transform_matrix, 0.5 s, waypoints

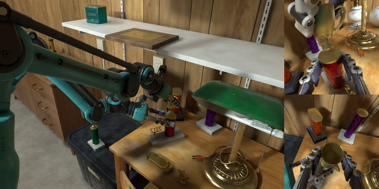R 695 -156 198, 69 0 -72, 0 -100 0, 45. L 699 -155 103, 58 -77 -26, -80 -60 0, 45. Camera 63 -593 658, 63 60 -49, 69 -72 0
right matrix: 0.719 0.002 0.695 0.695 0.002 -1.000 0.001 -0.156 0.695 0.001 -0.719 0.198; gripper: 0.045
left matrix: 0.155 -0.799 0.581 0.699 -0.207 -0.601 -0.772 -0.155 0.966 0.000 -0.258 0.103; gripper: 0.045

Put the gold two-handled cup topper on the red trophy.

right matrix: 0.719 0.002 0.695 0.696 0.002 -1.000 0.000 -0.155 0.695 0.001 -0.719 0.187; gripper: 0.035
left matrix: 0.153 -0.797 0.584 0.698 -0.205 -0.603 -0.771 -0.155 0.967 -0.001 -0.256 0.104; gripper: 0.028
